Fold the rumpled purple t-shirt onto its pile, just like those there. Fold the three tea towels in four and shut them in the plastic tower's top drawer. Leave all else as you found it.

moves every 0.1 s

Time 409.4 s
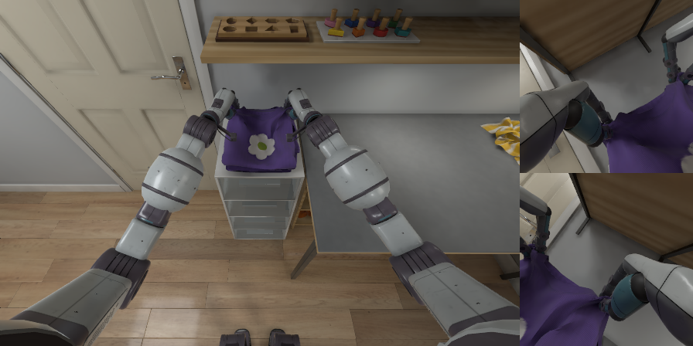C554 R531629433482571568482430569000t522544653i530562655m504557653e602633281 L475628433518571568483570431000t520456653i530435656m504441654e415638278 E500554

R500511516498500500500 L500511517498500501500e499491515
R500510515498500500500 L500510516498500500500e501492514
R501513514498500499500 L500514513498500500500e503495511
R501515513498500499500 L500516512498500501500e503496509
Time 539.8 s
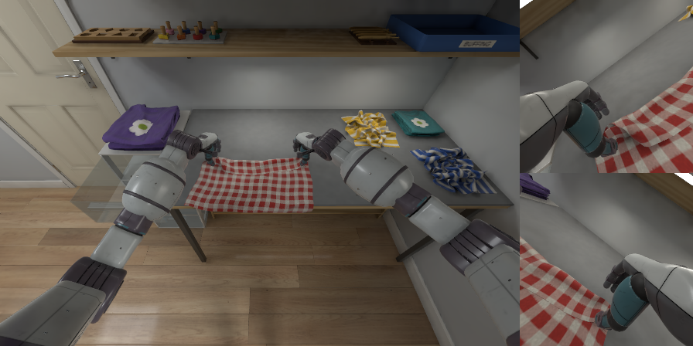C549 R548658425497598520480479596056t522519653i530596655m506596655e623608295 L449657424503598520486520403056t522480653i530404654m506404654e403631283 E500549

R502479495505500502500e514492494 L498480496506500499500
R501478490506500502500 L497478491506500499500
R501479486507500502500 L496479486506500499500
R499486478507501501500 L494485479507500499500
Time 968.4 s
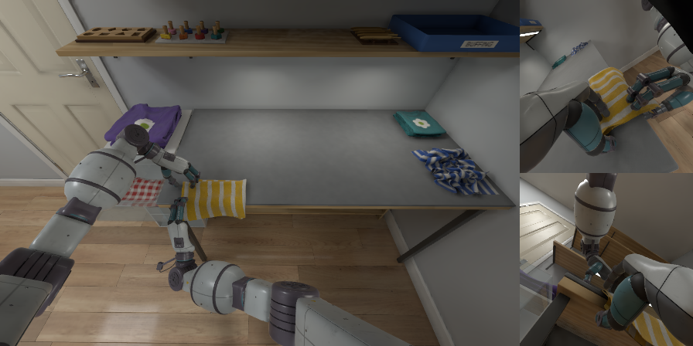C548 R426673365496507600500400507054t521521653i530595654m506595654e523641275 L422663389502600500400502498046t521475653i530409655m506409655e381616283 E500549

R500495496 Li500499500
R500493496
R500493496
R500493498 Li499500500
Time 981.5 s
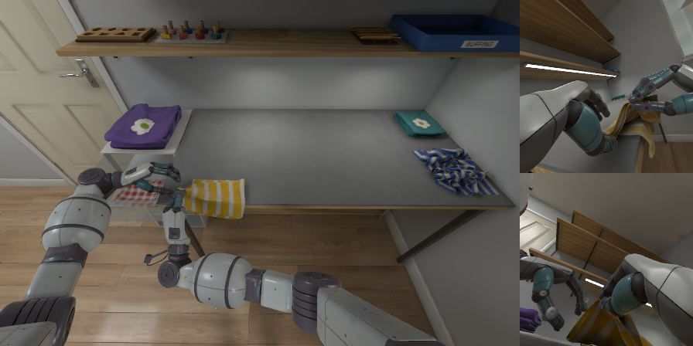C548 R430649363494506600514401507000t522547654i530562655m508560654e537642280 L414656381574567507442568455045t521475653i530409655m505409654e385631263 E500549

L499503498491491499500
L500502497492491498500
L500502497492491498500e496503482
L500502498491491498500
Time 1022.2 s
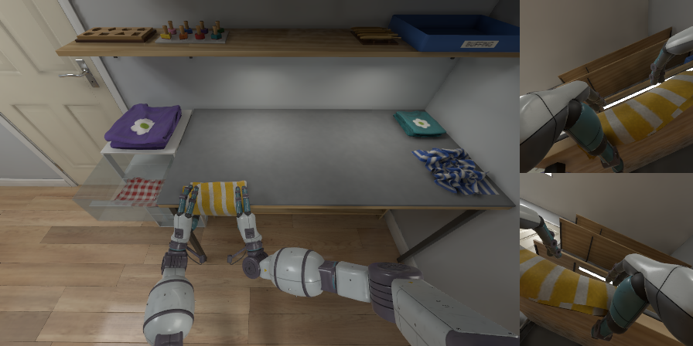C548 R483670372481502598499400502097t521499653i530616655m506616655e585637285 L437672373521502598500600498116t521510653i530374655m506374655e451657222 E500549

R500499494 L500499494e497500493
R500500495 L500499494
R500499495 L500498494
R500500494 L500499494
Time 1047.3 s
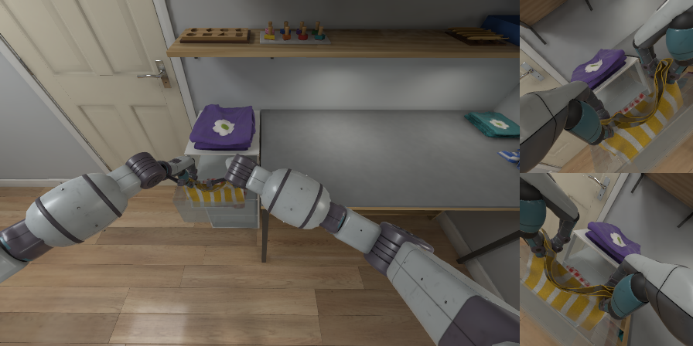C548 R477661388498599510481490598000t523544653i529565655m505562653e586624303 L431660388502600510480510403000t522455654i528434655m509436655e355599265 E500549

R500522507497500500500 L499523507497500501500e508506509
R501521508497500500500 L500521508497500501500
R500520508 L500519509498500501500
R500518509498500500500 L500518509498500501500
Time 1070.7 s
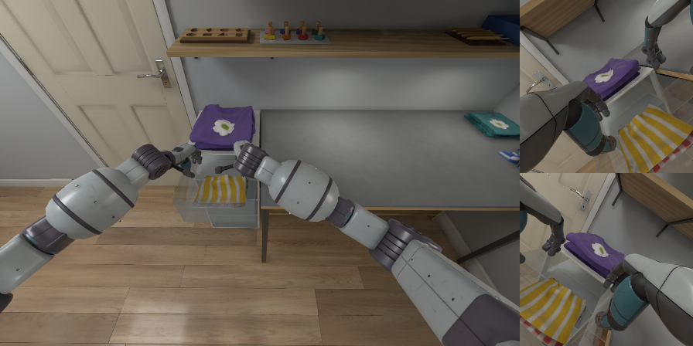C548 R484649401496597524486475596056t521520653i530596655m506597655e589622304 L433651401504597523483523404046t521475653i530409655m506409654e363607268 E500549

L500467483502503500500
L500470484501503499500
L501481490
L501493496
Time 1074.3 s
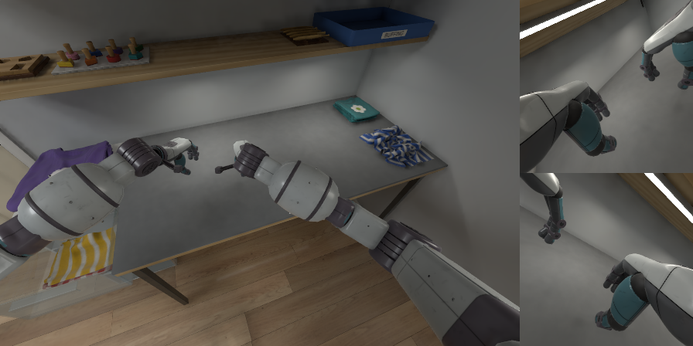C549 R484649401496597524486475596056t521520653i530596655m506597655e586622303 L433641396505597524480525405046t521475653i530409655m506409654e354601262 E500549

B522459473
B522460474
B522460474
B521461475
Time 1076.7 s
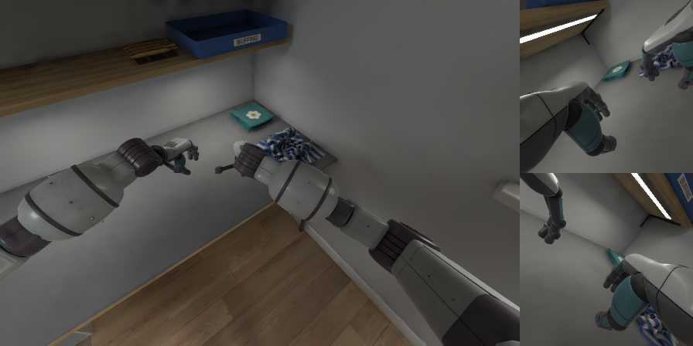C549 R484649401496597524486475596056t521520653i530596655m506597655e589622303 L433641396505597524480525405046t521475653i530409655m506409654e356601265 E500549

hold
hold
hold
R511496494499502500500 L513498511499501500500
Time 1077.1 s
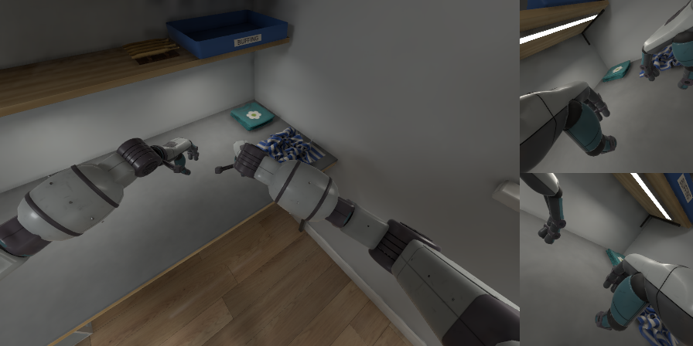C549 R485649401496597524486475596056t521520653i530596655m506597655e589622304 L433641396505597524480525405046t521475653i530409655m506409654e357601265 E500549

R521492488499503500500 L526495521497502501500
R526490486498503500500 L533494526496502501500
R527491486498504500500 L534494527497502501500
R526491486498504499500e520497492 L532494526497502502500
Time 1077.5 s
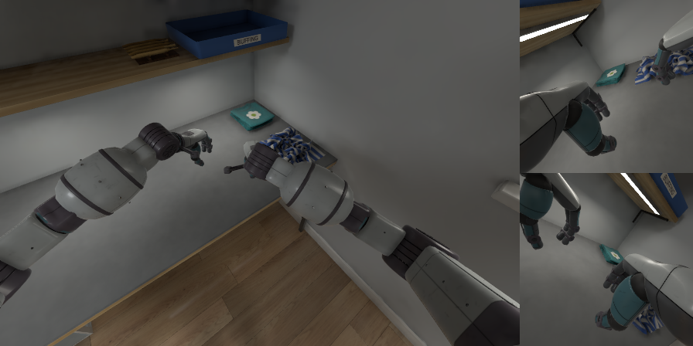C549 R495645394498597522492477597056t521520653i530596655m506597655e596622300 L446639407505598519477520405046t521475653i530409655m506409654e366605279 E500549

R524491486498504499500e520496493 L531494525497502501500
R526490488498504500500e520495493 L532495526497502501500
R529493489497504500500e521496491 L533498526497502501500
R533495494498503500500e523494490 L535499527497504501500
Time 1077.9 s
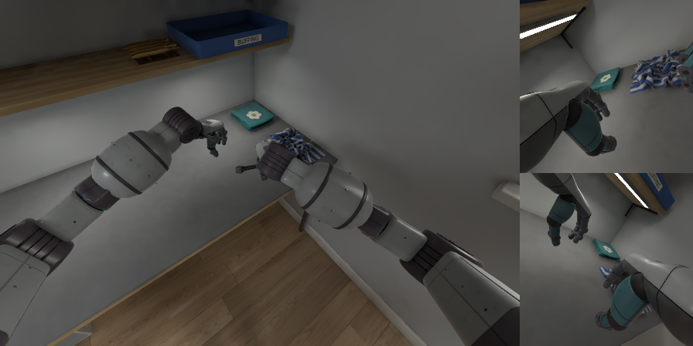C548 R507641389499598520497480598056t521520653i530596655m506597655e606620296 L460637418504599514474514405046t521475653i530409655m506409654e380606294 E500549

R536498498498503500500e525493489 L536502527497506501500
R539501500498503500500e525492488 L537505527498506501500
R540501502498503500500e526491488 L538507527498506501500
R541500504498504500500e525490488 L538507528498507501500
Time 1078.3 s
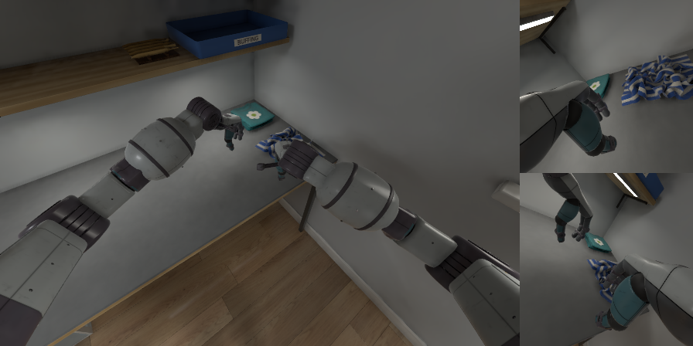C548 R524641390500598518501482598056t521520653i530596655m506597655e617617291 L476640430503600509464509407046t521475653i530409655m506409654e395604308 E500549

R541502504498504500500e524490488 L538507528498507502500
R542502504498503500500e525489487 L538507528498507502500
R539502502498503500500e523489487 L536507526497506501500
R525500502 L522504516
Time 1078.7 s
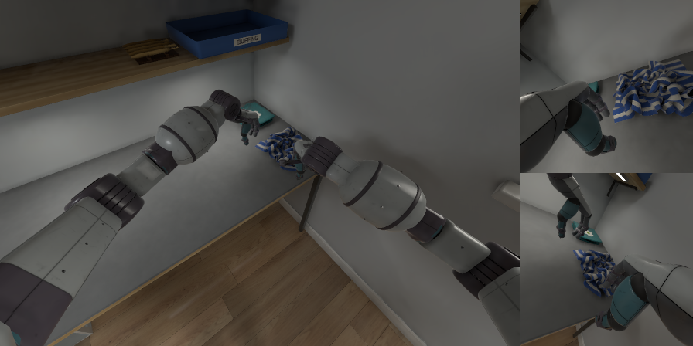C549 R540642391500599515506485599056t521520653i530596655m506597655e627613285 L491643441502600503455504411046t521475653i530409655m506409654e413599320 E500549

L508500506501501500500
hold
R497499499500500499500
R499499500
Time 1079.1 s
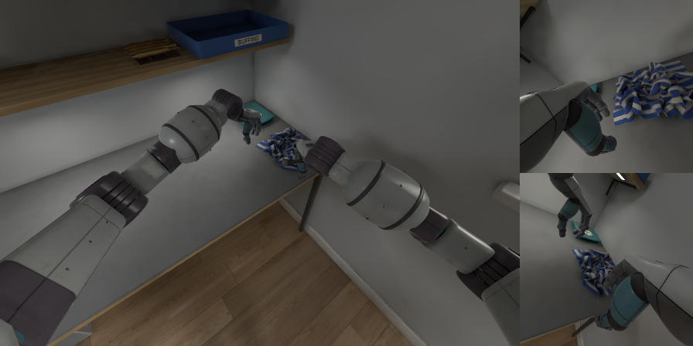C548 R541641391501599515506485599056t521520653i530596655m506597655e629612285 L492643442502600505455505411046t521475653i530409655m506409654e416599322 E500549

hold
hold
hold
R498504510497504500500t500503500i500496500m500496500 L503505503498503501500
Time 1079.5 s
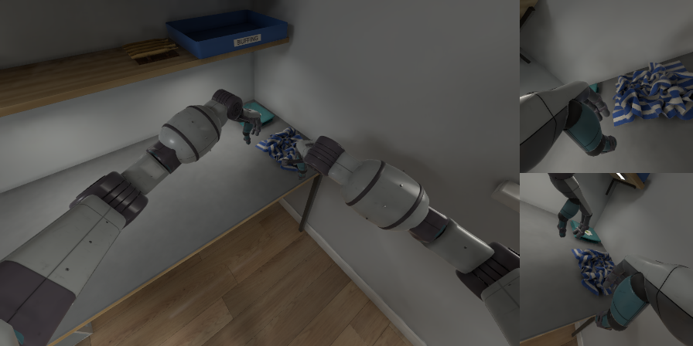C548 R541642391501599515507485599056t521520653i530596655m506596655e628612285 L492643442502600504455505411046t521475653i530409655m506409654e415599322 E500549

R497508520494508501500t500504500i500497500m500498500 L507509507496506502500
R496510525493509501500t501516498i500490499m500495499 L511512510496507502500
R497511525494509501500t500502500i500498500m500498500 L510513510496506502500
R497509524494509501500t500503500i500496500m500497500 L510511509496506502500
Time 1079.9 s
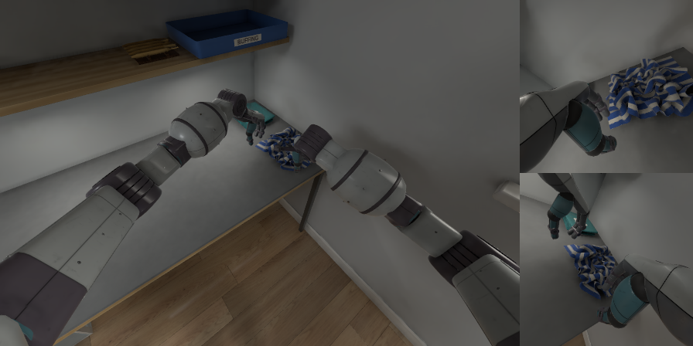C549 R540646401500600504520496598042t522528653i530589655m506592654e618614292 L496648445499600498446497416046t521475653i530409655m506409654e424596326 E500549

R497508522494508501500t499495501i500502500m500499500 L510509507497506502500
R498511515495506501500 L507510505498505502500
R499515508496503501500i500502500e491500507 L502511503498503502500
R500516504497502501500t500499500 L501512501498502502500
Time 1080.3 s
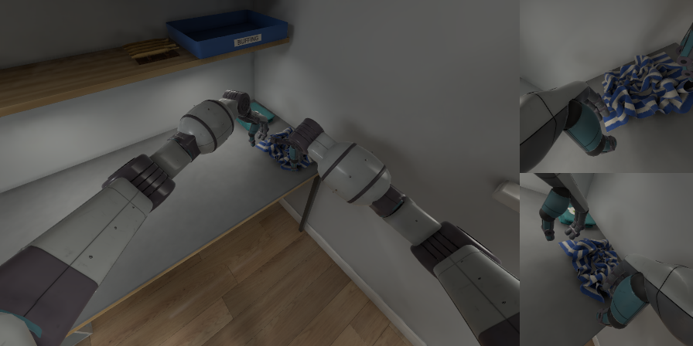C549 R539652407499600496527504596045t521525653i530591655m506591654e611615298 L498653447496600494441492419046t521475653i530409655m506409654e432592329 E500549

R500514504497502501500 L501511501
R499515504497502501500 L501511501499501501500
R500515504497501501500 L501511501498502501500
R500515504496501501500 L501511502498502502500
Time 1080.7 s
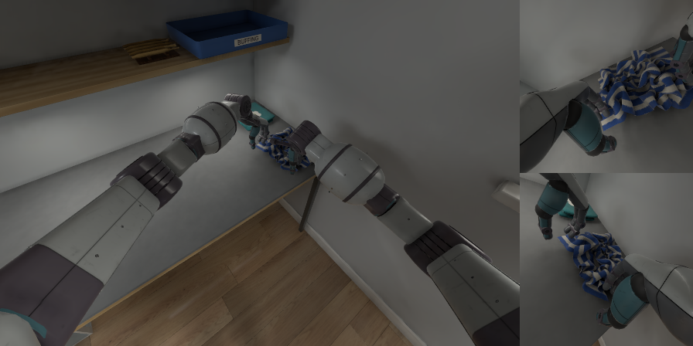C548 R539658408497600491530509595045t521525653i530591655m506591654e608616300 L498658448494599491439489421046t521475653i530409655m506409654e437592331 E500549

R500514504496502501500 L501511502498502502500
R500508503 L501506501
hold
L500500499
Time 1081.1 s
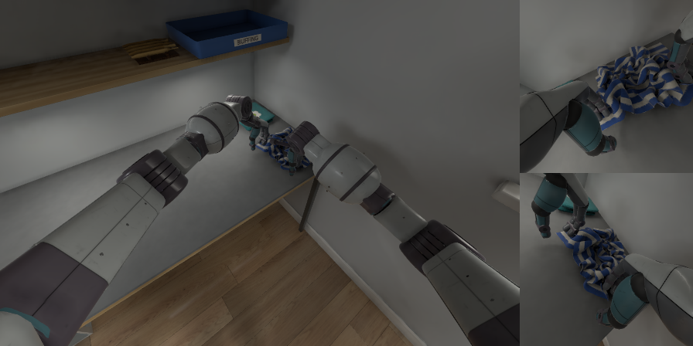C549 R539661409496599488531512594045t521525653i530591655m506591654e606616300 L498660448492599490439488422046t521475653i530409655m506409654e440591331 E500549

R500500499
hold
hold
hold
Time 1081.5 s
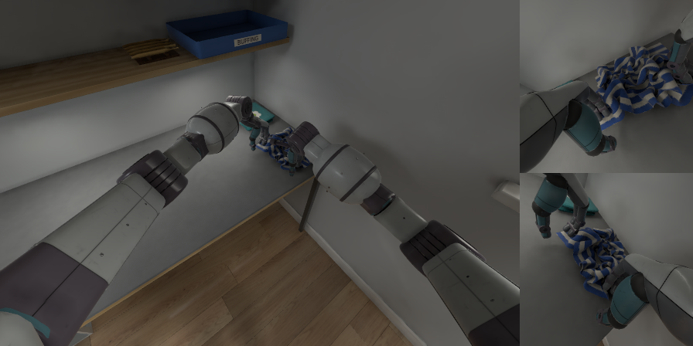C549 R539661409496599489531512594045t521525653i530591655m506591654e606617300 L498660448492599490439488422046t521475653i530409655m506409654e440591331 E500549

R500501501
L500500500
hold
hold
R502495499
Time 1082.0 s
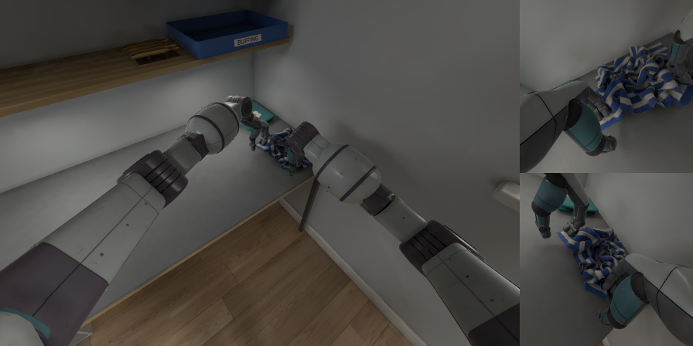C548 R539661409496599489531512594045t521525653i530591655m506591654e606617300 L498660448492599490439488422046t521475653i530409655m506409654e440591331 E500549

R503490498501500500500
R503487498 L500500500
R501488498501500499500
R500486498501500499500
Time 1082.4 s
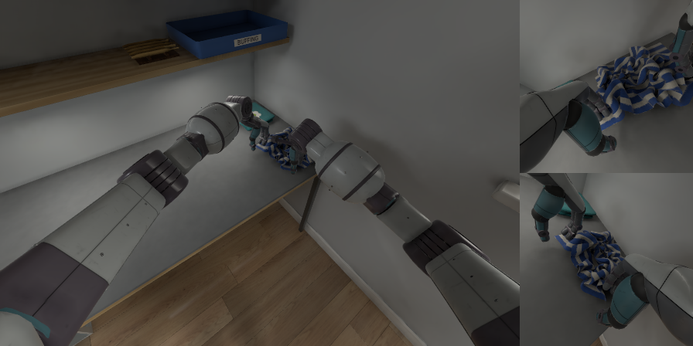C548 R540657408497599490531510594045t521525653i530591655m506591654e607616300 L498660448492599490439488422046t521475653i530409655m506409654e440591332 E500549

R500486498501500499500e506495502
R499487497502500500500
R498489495
R495493492500499500500
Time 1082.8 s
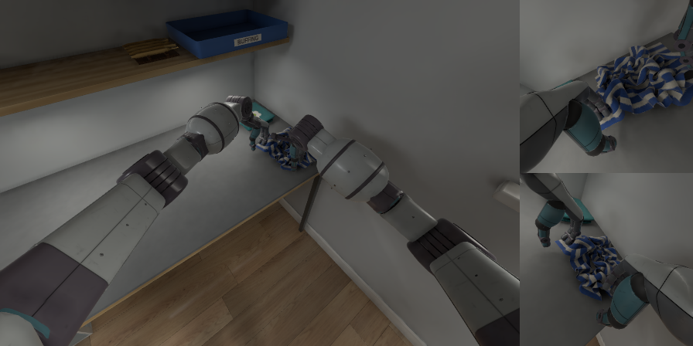C549 R539651407497600493531508595045t521525653i530591655m506591654e609614300 L499660448492599490439488422046t521475653i530409655m506409654e440591331 E500549

R493495492
R491499491499499500500
R490501491498498500500
R491503491
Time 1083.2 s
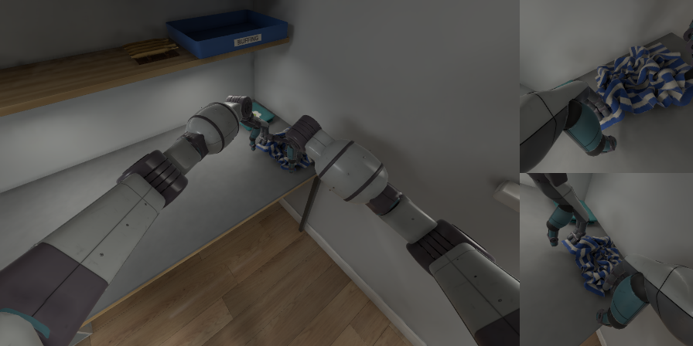C548 R536650403497600491529509595045t521525653i530591655m506591654e609615300 L499660448492599490439488422046t521475653i530409655m506409654e440591331 E500549

R492504493499499500500
R494506496
R496509499499499501500
R498511501
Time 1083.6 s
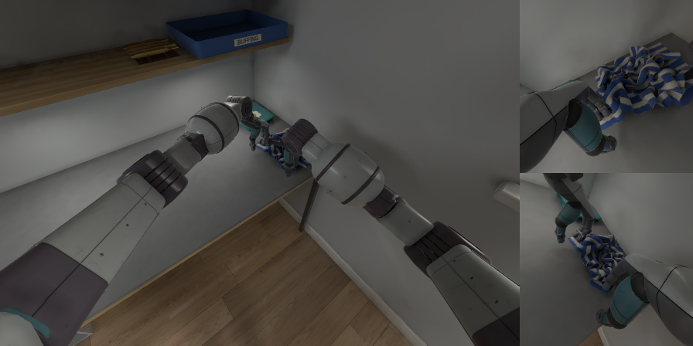C548 R533652401497599490528510595045t521525653i530591655m506591654e608616299 L499660448492599490439488422046t521475653i530409655m506409654e440591331 E500549

R500512502499500500500
R500513504
R500513505499500500500
R501512507
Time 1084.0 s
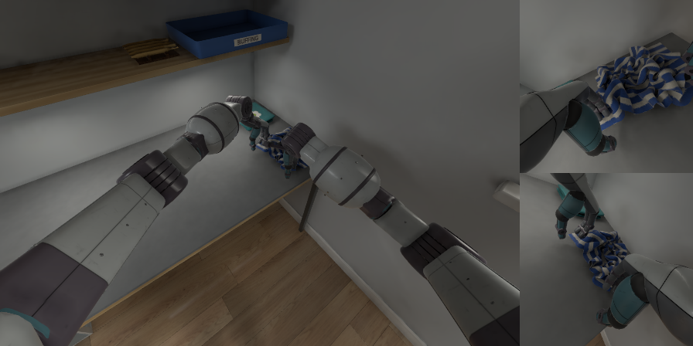C548 R533658402497599488528512595045t521525653i530591655m506591654e606618299 L498660448492599490439488422046t521475653i530409655m506409654e440591331 E500549

R503511508
R504511510e499498502
R504510510
R502506507
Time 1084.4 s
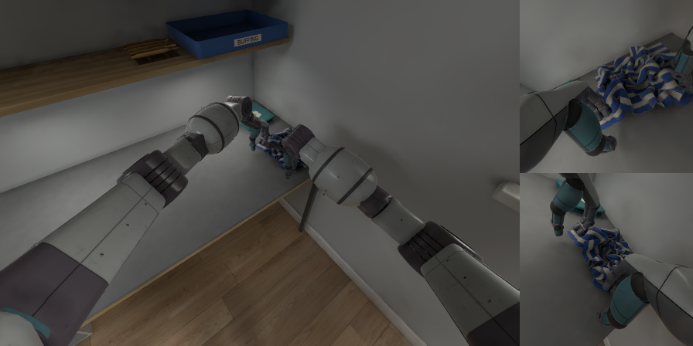C548 R534662406497599488528512595045t521525653i530591655m506591654e605617300 L498660448492599490439488422046t521475653i530409655m506409654e440591331 E500549

R500503502
hold
Rm500501501
hold
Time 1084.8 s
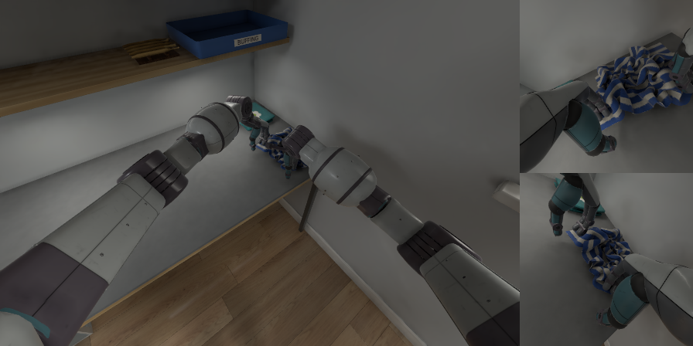C548 R534663407497599488528512595045t521525653i530591655m506591655e604617300 L499660448492599490439488422046t521475653i530409655m506409654e440591332 E500549

L500501500
R501501501 L500502500
R501501502 L500503500
L501503500
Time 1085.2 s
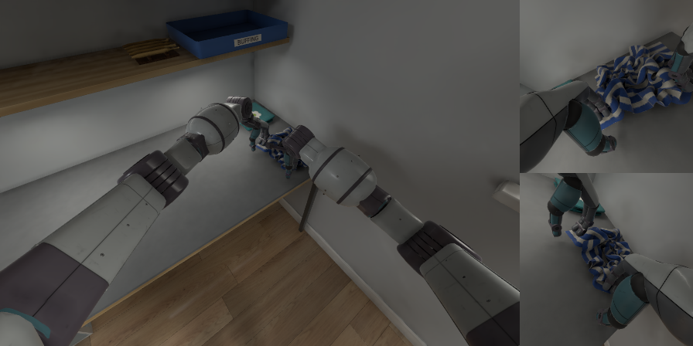C548 R535663407497599488528512595046t521525653i530591655m506591655e604617300 L498661448492599490439488422046t521475653i530409655m506409654e441591331 E500549

R500501502 L501503500
Rm500501500 L500503500
R500501502 L500502500
L500502500
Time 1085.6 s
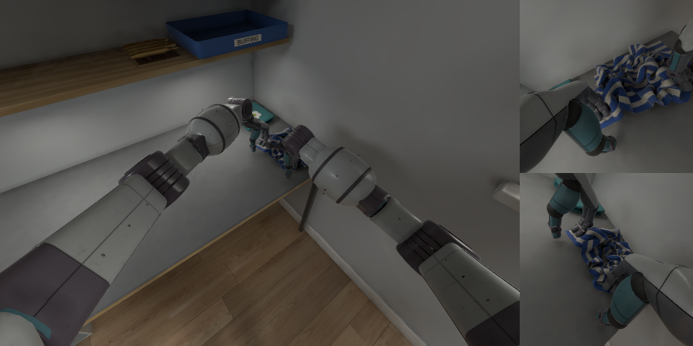C548 R535664408497599488528512595045t521525653i530591655m506591655e604617301 L499662448492599490439488422046t521475653i530409655m506409654e441591331 E500549

R500501501m499501500 L500502500
R500502501 L500503500
L500503500
R500502501m500501500 L500503500
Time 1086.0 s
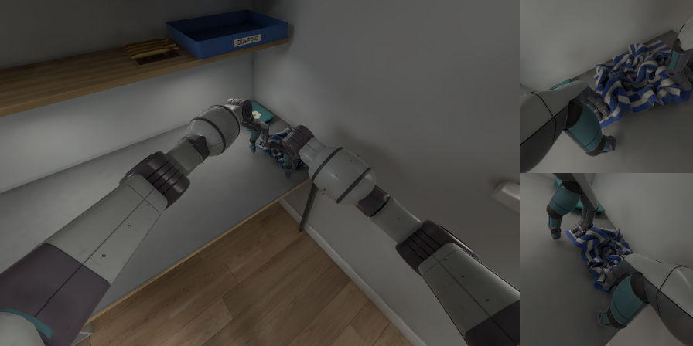C548 R535664409497599489528512595045t521525653i530591655m505591654e604617301 L499663448493599491439488422046t521475653i530409654m506409654e441592331 E500549

hold
Ri500501500
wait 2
R498501498500502501500m501502500 L498502499
R496501496500504501500 L496502497500501500500
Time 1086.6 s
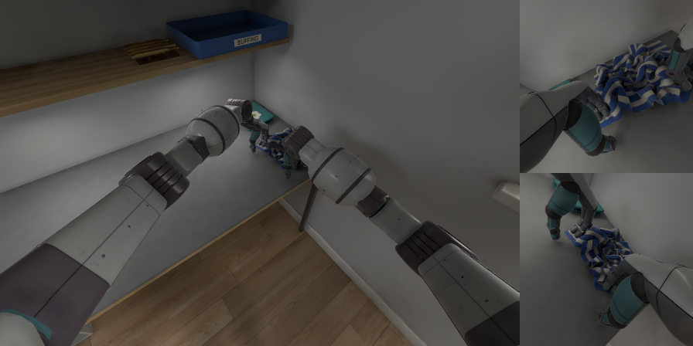C548 R534664408496599489530512595046t521525653i530592655m506592654e604618301 L498663448493599491438488422046t521475653i530408655m506409654e441592331 E500549

R494502495500505500500 L494502496500502500500
R493502494499505500500 L493502496499502501500
R492502494499505500500 L493502496499502501500
R493502494499505500500m500499501 L494503496i500502500
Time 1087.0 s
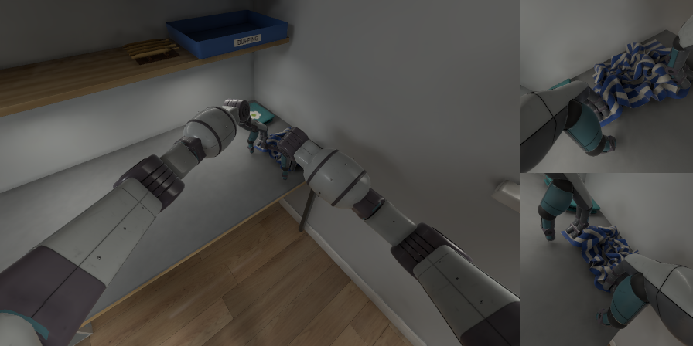C548 R532664406495599490537511592047t521525653i530592655m506593654e601619300 L496663446492599491436488424047t521475653i530407655m506409654e438593330 E500549

R494502494499505500500 L494503496499501500500
R494502494499505500500i500499500 L493502495499502500500
R493503494499505500500m500498500 L493502496i499503500
R492503494499505500500m500497500 L493502496499502501500
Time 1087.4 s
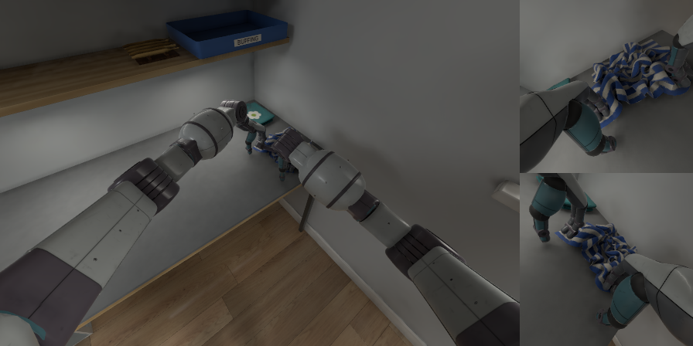C548 R529664404495599490543511589047t521525653i530591655m506593655e599621300 L494663445493599491435489425046t521475653i530408655m506409654e434595329 E500549

R492503494499505500500 L493502496
R492502494499506500500 L493502496500501501500
R492502494499507501500m500498500 L493502496500502500500i500502500
R492502495499507501500 L492502496
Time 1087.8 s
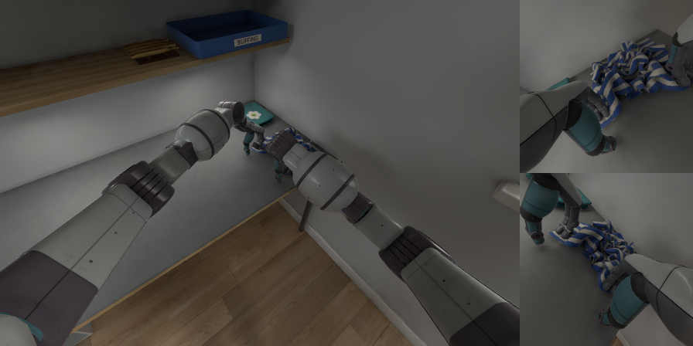C548 R526664401494599490551512585046t521525653i530591655m506591655e595623300 L492663443492599492433489427046t521475653i529409655m506409654e431596328 E500549

R492502495499507500500m499498500 L492502497499502501500i501502500e492498500
R492502495499507500500e492502502 L493502497499502501500e493498500
R492502495500506500500 L493502496e494500498
R492502495500506500500m500499500 L493502496499501500500e494501497
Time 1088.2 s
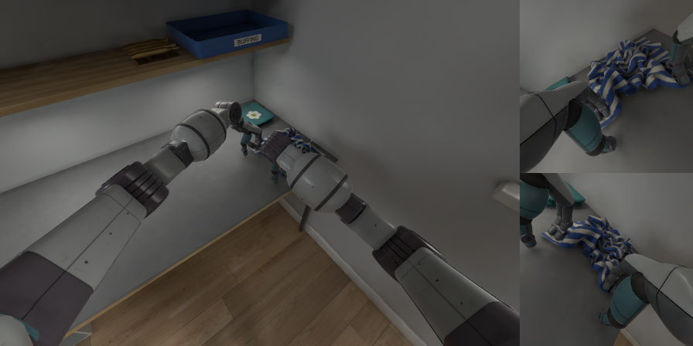C548 R523664399493599491559511580045t521525653i530591655m505590654e591624300 L489663441492599492431488428046t521475653i530410655m506409654e428596327 E500549

R492502494499507500500 L493502496499502500500
R492502494499507500500m501500500 L493502496500502500500i500500499
R492502495499507500500m501501500 L493502496500502501500
R492502495499507500500 L493502496499502501500
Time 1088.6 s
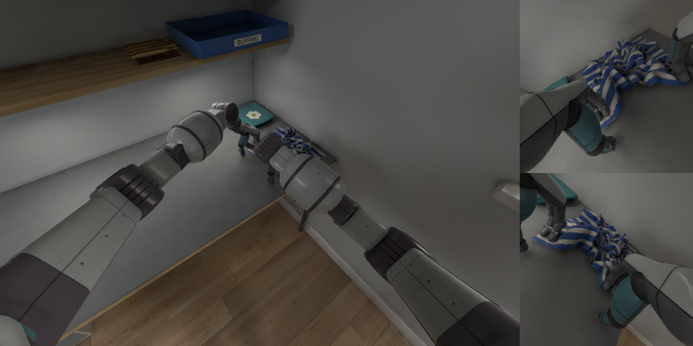C548 R520664397492599492567512573046t521525653i530592655m506590654e587626300 L487663440491599492429488431046t521475653i530409654m506409654e425597326 E500549

R492502495499507500500m500501500 L493502496499502500500
R493502495500506500500 L494502496
R495502496i500498500 L496502498500501500500
R498502498499501500500 Li499501501
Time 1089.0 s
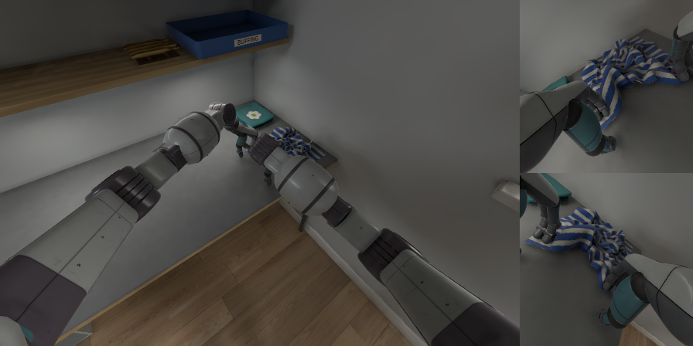C548 R518664396491599493572511568046t521525653i530592655m506591654e583627300 L485663439492599492428489432046t521475653i530408654m506409654e423597325 E500549

hold
R500502501
L499502500
Li500501500
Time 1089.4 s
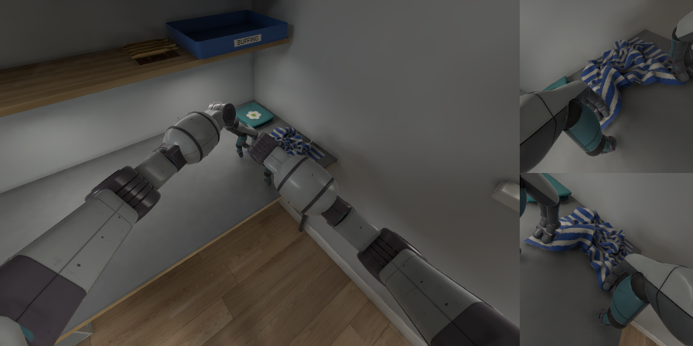C548 R518664396491599492572511568046t521525653i530591655m506591654e583627300 L485663439492599492427489432046t521475653i529409655m506409654e423598325 E500549

R499500500 L499501501
R498496498500500499500 L499497501500499500500
R498491497501500499500 L499493501501498499500
R497488497502500498500 L500490501502497498500
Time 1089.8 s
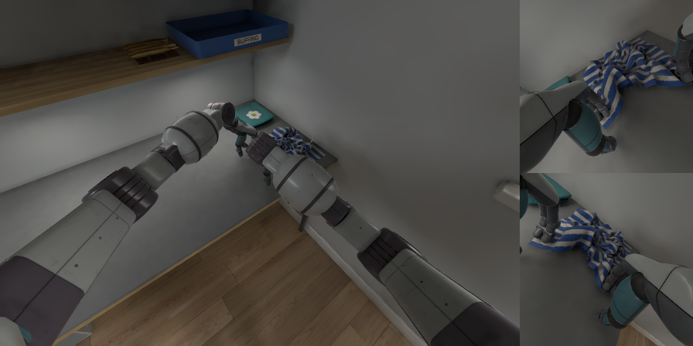C549 R517662394493600494573510568045t521525653i530590655m506591654e583627300 L485661438493600493429490431046t521475653i530410655m506409654e421598324 E500549

R498489496502500498500i500501500 L502491502502497498500i500499500
R499492493502499498500 L503497504502495498500
R500494492502498497500 L505501506503493498500
R500495492502497497500 L507502506503492498500
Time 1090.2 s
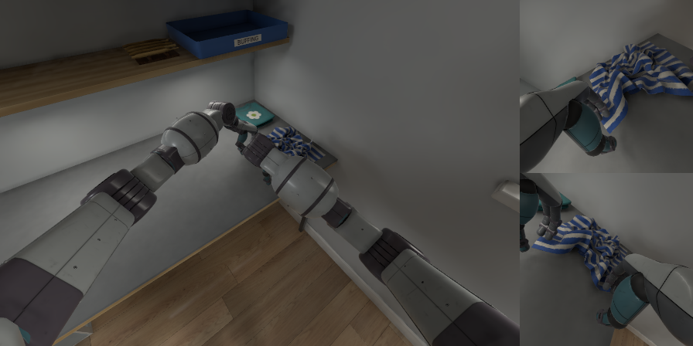C548 R517658392497600497571504570046t521525653i530591655m506591654e584627300 L487659441497600496435495425046t521475653i530409655m506409654e420599323 E500549

R499494492502497498500 L507501506503492498500
R499494491502498498500 L506500506503492498500
R499495492502498498500e506498500 L504501505503494498500
hold
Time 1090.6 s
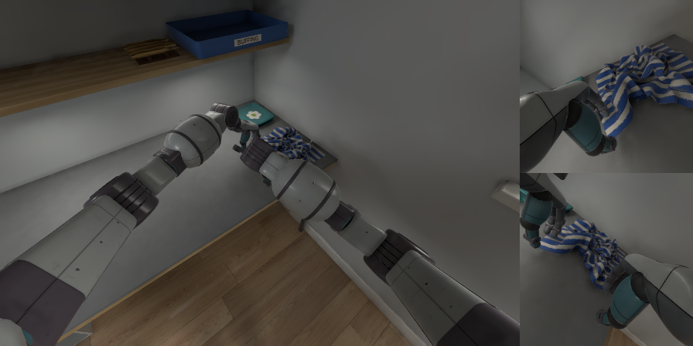C548 R517655389500600501569500572046t521525653i530591655m506591654e586627299 L489659443500600500442500418046t521475653i530409655m506409654e421601322 E500549

hold
hold
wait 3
L500501499
hold
